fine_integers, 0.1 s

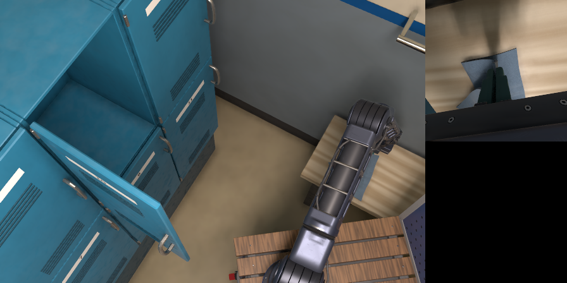R -367 -651 525, 4 -3 -100, -81 58 -5, 3. Camera 342 80 2565, 0 -40 -92, -99 12 -5
-36662,-65050,52454,-14230,27686,-680,287

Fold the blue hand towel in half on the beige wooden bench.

-37582,-65190,51503,-14222,26785,-2731,0
